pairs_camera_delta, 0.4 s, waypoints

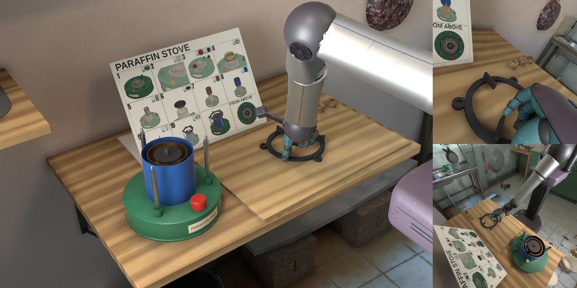R 200 15 1453, -14 67 73, 43 -63 65, 33, tips 15 14 124, 15 80 125, 6 43 74, -10 40 66, -21 39 60. Base. Camera 868, -4 -83 -56

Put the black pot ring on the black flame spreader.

position x=-2 y=+6 z=+6 rotation rx=+0.2 ry=-0.5 rz=-0.1 grip=-1 thumb thumb_x=+0 thumb_y=+3 thumb_z=+0 index index_x=+0 index_y=-2 index_z=+0 middle middle_x=+0 middle_y=+0 middle_z=+1 ring ring_x=+0 ring_y=+0 ring_z=+1 little little_x=+0 little_y=+0 little_z=+1 | base forward=+0 left=+0 turn_left=+0.0
